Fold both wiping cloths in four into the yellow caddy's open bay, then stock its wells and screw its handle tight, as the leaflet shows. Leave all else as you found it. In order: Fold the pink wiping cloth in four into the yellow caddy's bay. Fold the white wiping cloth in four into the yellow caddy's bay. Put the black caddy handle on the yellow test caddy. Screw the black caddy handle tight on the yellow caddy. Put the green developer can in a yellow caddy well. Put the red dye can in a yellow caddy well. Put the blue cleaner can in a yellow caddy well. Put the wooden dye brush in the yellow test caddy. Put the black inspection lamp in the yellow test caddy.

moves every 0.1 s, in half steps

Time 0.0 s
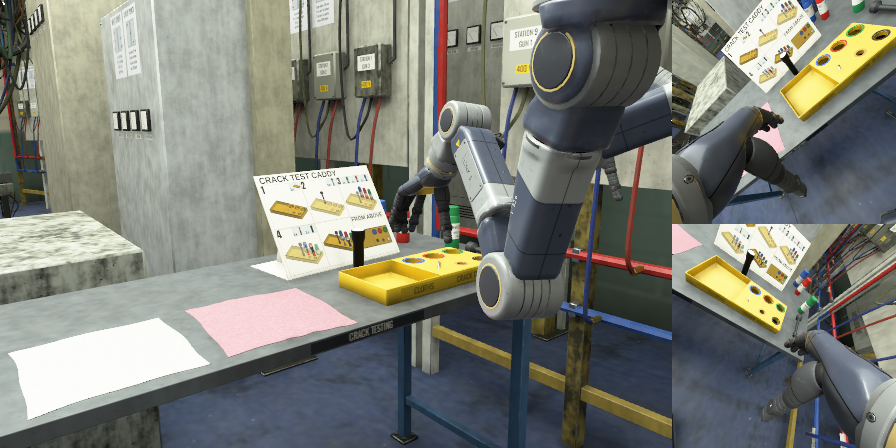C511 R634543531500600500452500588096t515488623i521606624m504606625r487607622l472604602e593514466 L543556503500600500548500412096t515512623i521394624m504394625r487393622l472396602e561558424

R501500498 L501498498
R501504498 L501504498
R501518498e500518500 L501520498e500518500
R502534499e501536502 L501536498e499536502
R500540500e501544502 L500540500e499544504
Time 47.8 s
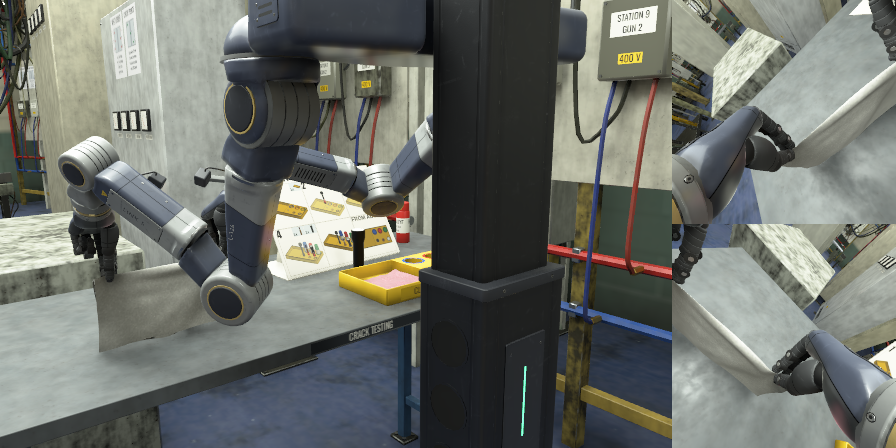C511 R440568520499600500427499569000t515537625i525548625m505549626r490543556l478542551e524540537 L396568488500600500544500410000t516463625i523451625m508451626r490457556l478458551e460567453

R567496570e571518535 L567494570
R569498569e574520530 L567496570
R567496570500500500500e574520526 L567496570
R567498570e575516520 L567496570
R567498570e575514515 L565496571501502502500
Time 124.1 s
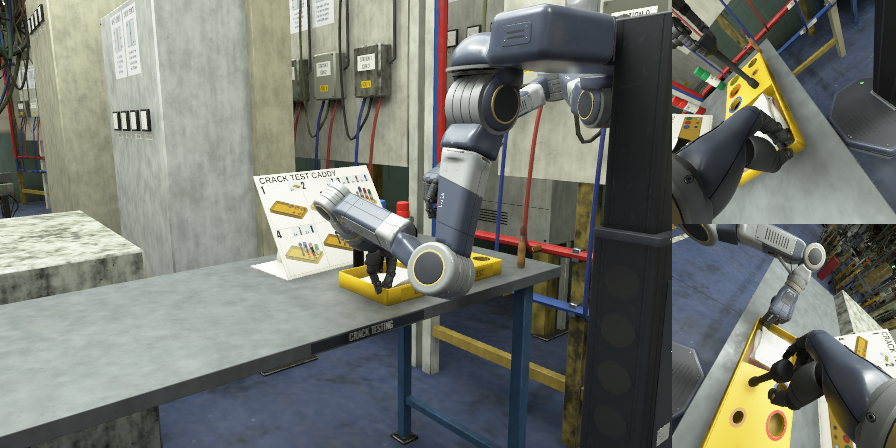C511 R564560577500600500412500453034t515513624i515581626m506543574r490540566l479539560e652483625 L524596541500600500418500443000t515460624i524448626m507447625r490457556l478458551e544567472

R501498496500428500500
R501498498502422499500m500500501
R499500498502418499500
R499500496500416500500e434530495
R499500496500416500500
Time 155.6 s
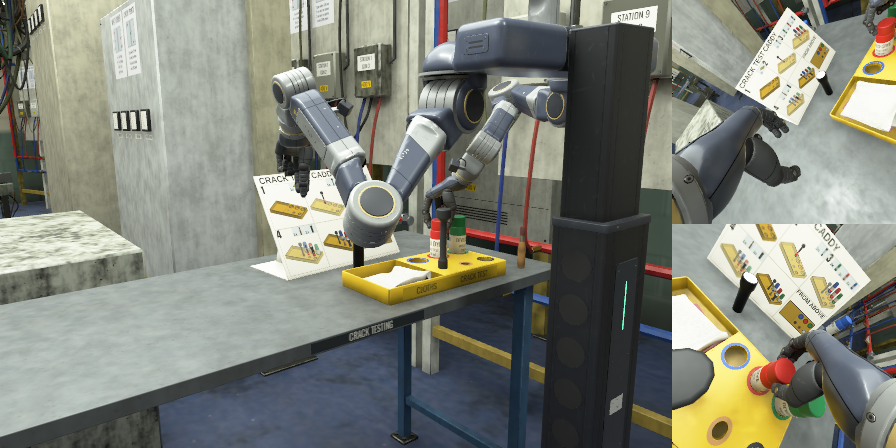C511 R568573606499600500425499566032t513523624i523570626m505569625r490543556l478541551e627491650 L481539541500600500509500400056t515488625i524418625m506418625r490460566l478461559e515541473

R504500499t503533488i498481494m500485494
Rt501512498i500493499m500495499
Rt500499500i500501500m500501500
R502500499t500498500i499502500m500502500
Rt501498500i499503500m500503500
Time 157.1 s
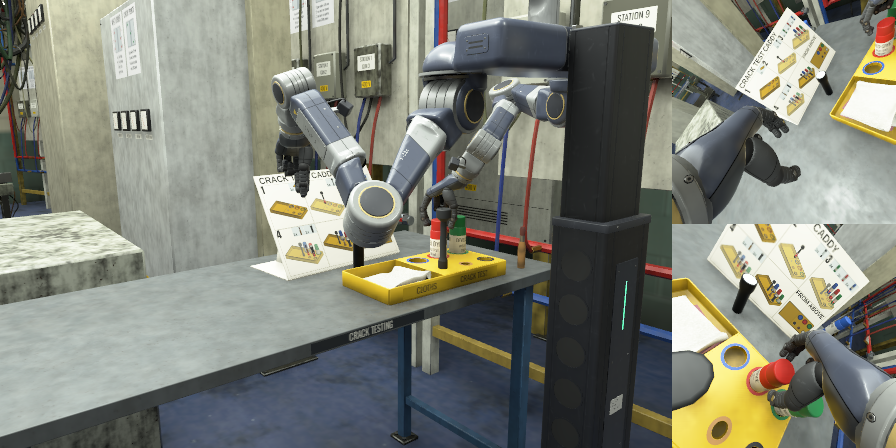C511 R568571606499600500425499566057t515511624i523582625m506582625r490541565l478540559e627489650 L481539541500600500509500400056t515488625i524418625m506418625r490460566l478461559e515542473

R490450538e543446498
R481462568r500499501e557446496
R476478588e562462496
R474492595e551480497
R473496598e539488497
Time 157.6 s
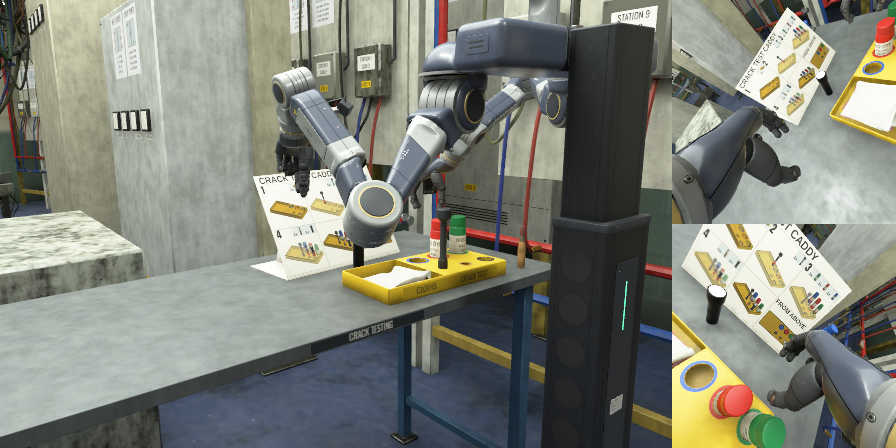C511 R563563624499600500425500566057t515511624i523582625m506582625r490540566l479540559e641478649 L481539541500600500509500400056t515488625i524418625m506418625r490460566l478461559e514542473

R472498596e524492497
R472498596e514494498
R472498596e504500499
R472498596e498502501
R471498594
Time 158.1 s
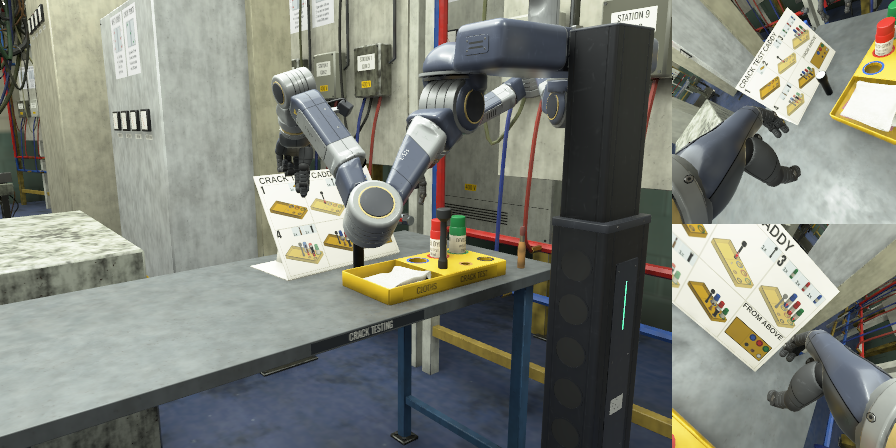C511 R554563651499600499425500566057t515511624i523582625m506582625r490540566l479540559e644477649 L481539541500600500509500400056t515488625i524418625m506418625r490460566l478461559e514542473

R471496594
R473498593e480516504
R472496596
R472498596
R472498596
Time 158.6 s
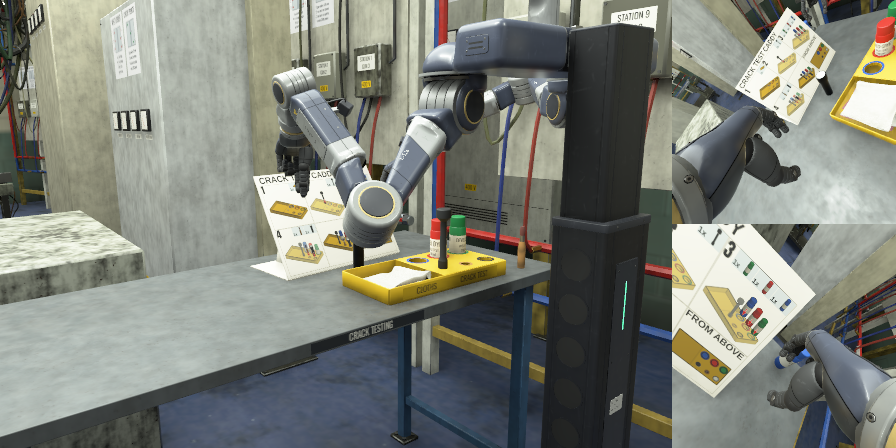C511 R546562677499600499425500566057t515511624i523582625m506582625r490540566l479540559e640483650 L481539541500600500509500400056t515488625i524418625m506418625r490460566l478461559e514542473

R472498596502500499500e459542504
R472496596e450544500
R473496591e445552497
R479508571e452546491
R489516547
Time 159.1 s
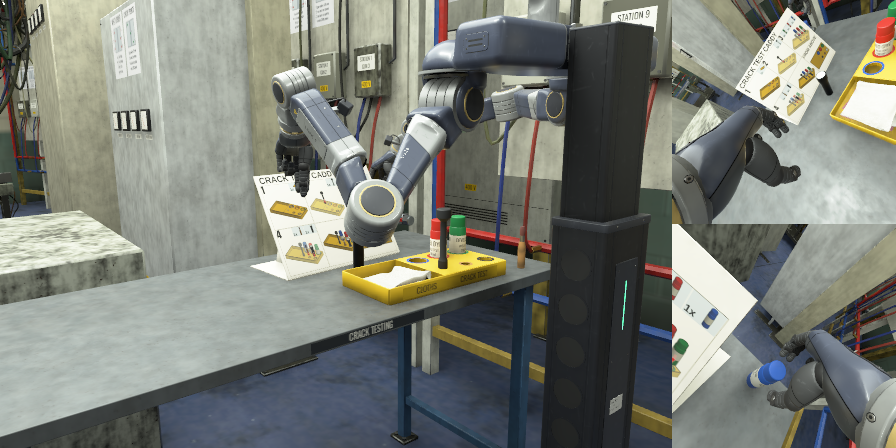C511 R538563702500600499425500566057t515511624i523582625m506582625r490540566l479540559e627495650 L481539541500600500509500400056t515488625i524418625m506418625r490460566l478461559e515541473

R497512524
hold
hold
R504498499
hold
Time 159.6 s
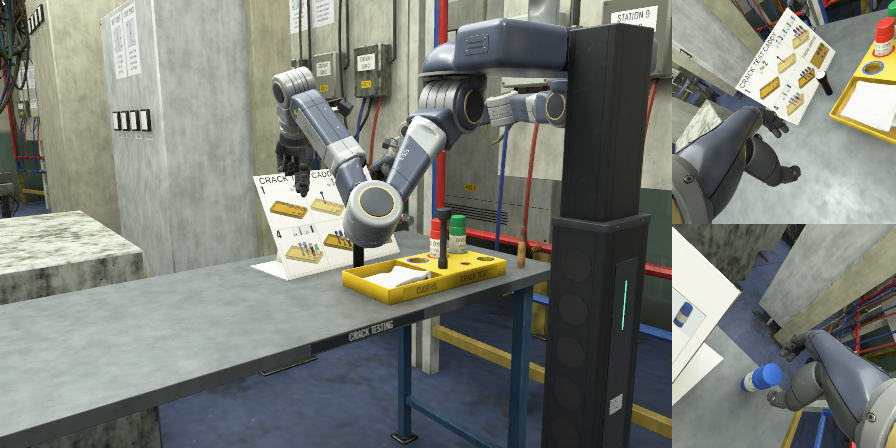C511 R537564705500600500425500566057t515511624i523582625m506582625r490540566l479540559e624498650 L481539541500600500509500400056t515488625i524418625m506418625r490460566l478461559e515542473

hold
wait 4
R503498497
hold
hold
hold
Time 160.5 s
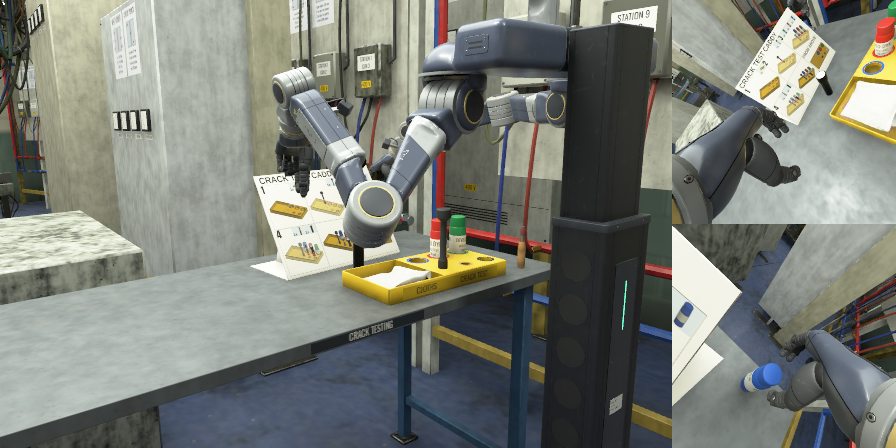C511 R537564705500600500425500566057t515511624i523582625m506582625r490540566l479540559e624498650 L481539541500600500509500400056t515488625i524418625m506418625r490460566l478461559e515542473

R501518498
R501540496
R501550496
R501542498
R501526498
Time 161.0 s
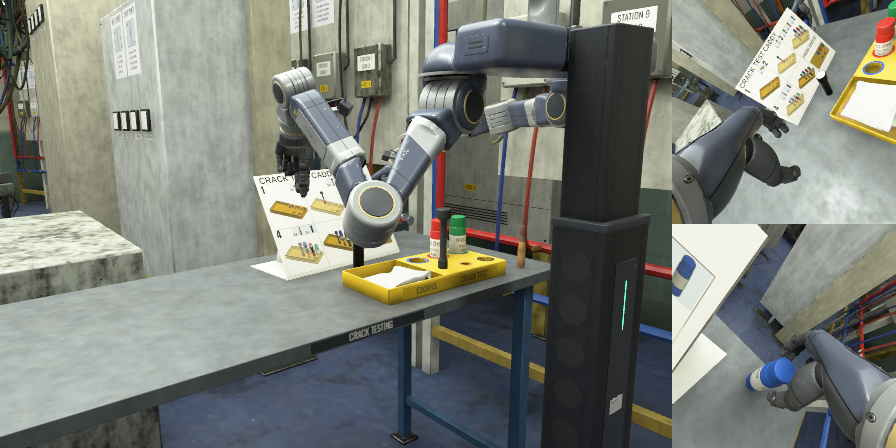C511 R537574704500600500425500566057t515511624i523582625m506582625r490540566l479540559e623503649 L481539541500600500509500400056t515488625i524418625m506418625r490460566l478461559e514542473

hold
hold
hold
Rt500506500i501495500m500495500
hold
Ri500495500m500495500
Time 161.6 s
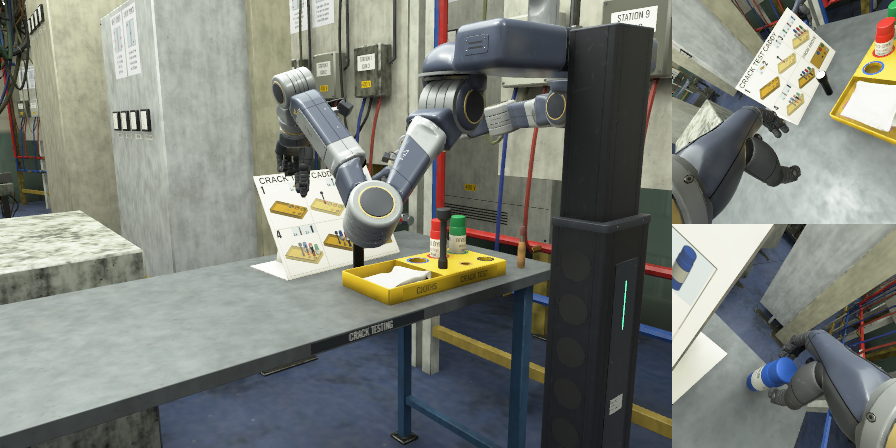C511 R537575704500600500425500566048t515516624i524578625m506578625r490540566l479540559e623504649 L481539541500600500509500400056t515488625i524418625m506418625r490460566l478461559e515542473

Rt500504500i500495500m500495500
Rt500504500m500495500
Ri500496500m500495500
Rt500504500i500496500m500495500
Rt500504500i500496500m500495500
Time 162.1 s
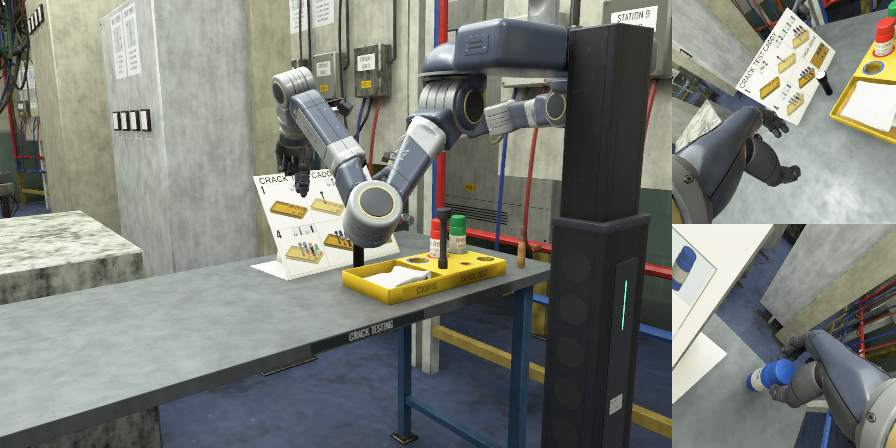C511 R537575704500600500425500566037t515520624i524571625m506571626r490540566l479540559e623504649 L481539541500600500509500400056t515488625i524418625m506418625r490460566l478461559e515542473

Rt500499500i500496500m500501500
Rt500507499i499498500m500496499r500500499
Rt502525494i499491498m500488496r500500497l500500498
Rt504539486i498483495m499481493
Rt503531490i498486496m499485494r500500497l500500497
Rt502531490i498484496m499483494r500500497
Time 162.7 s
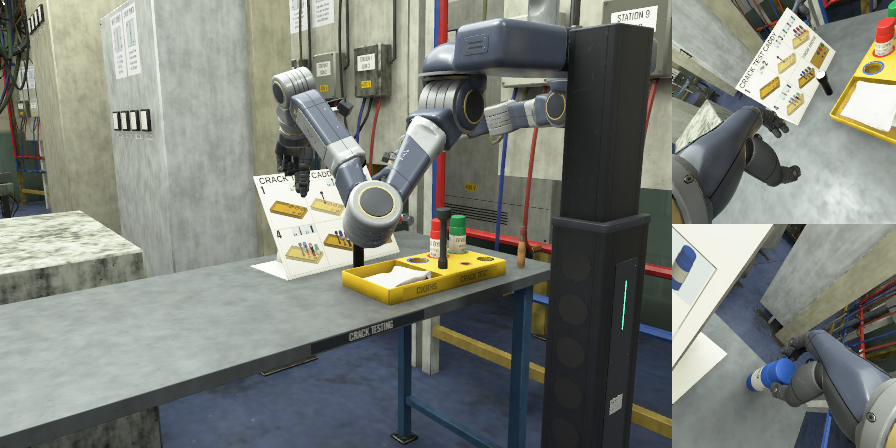C511 R537575704500600500425500566033t516523624i524571625m506571625r490540563l479540557e623504649 L481539541500600500509500400056t515488625i524418625m506418625r490460566l478461559e515542473

Rr500500497l501501498
Rr500500497l501501498
hold
R506488492r500501497l500500498
R510472478e521468506
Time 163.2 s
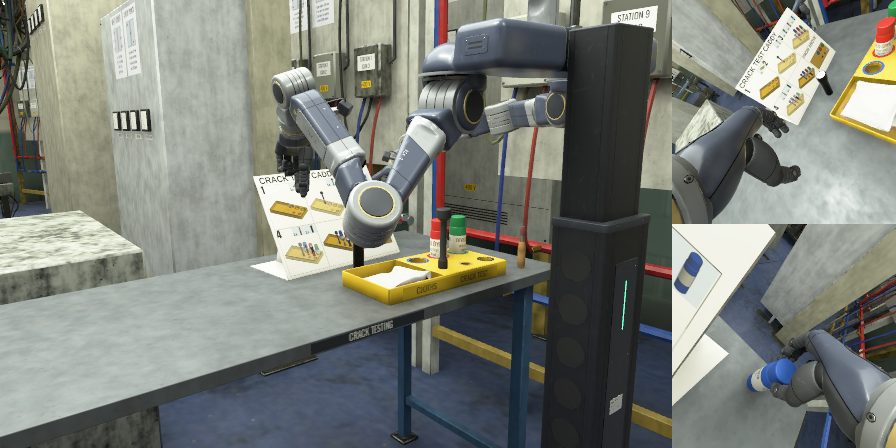C511 R537574703500600500425500566033t515523624i524570625m505570625r490540559l479541553e624504649 L481539541500600500509500400056t515488625i524418625m506418625r490460566l478461559e515542473

R518464455501498502500t503533488i498483495m500482493r500501498l500500498
R530472426500494500500t504537486i498481494m500480492r500501498l500501498
R537480408500492500500t504541483i497479493m500478491e554444507
R538482403500494500500t505543481i497478492m499477490r499501499
R536482404498494501500r499502499
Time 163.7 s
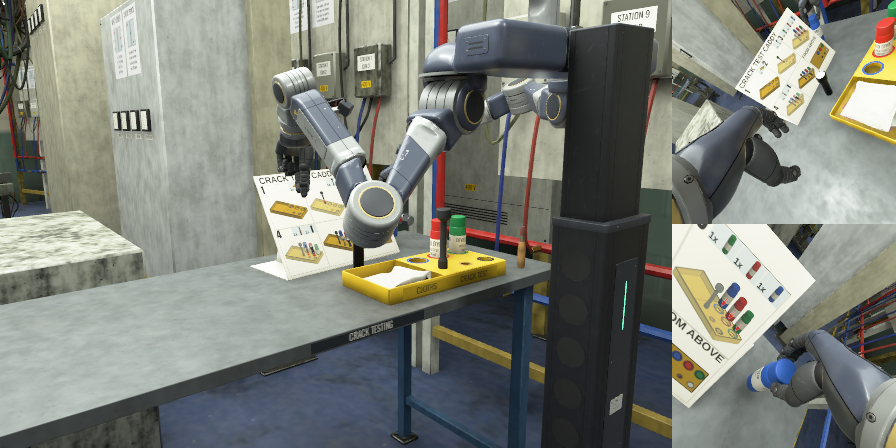C511 R545567682499600501421499562032t515523624i524570625m505570625r490542556l478542551e637488651 L481539541500600500509500400056t515488625i524418625m506418625r490460566l478461559e514542473

R534482404498492501500
R534484402499492498500e529460493
R529482402499494498500e521460492
R525482403498494501500e517470493
R521482402498492501500e513480494
